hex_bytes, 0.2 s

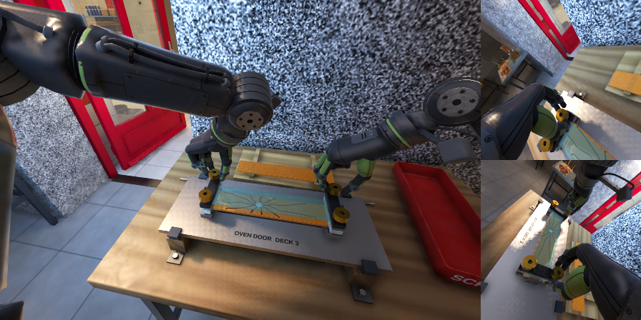R 207 296 303, 1 100 1, -93 0 37, 26, tips 17 28 124, 25 68 126, 7 69 126, -10 42 56, -22 42 51. L -60 297 353, 0 100 -2, 77 -1 -63, 26, tips 15 -27 124, 24 -68 125, 5 -67 125, -10 -42 56, -22 -42 51. Base. Camera 430, 0 59 80, 100 0 0

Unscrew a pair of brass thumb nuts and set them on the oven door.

8057FF7FC7FE800CA1B988008008008008008008008008008008008008008008008028107FF7F8803CB3B6E80080080080780D8007FF7F48018028068147FE807814800800800
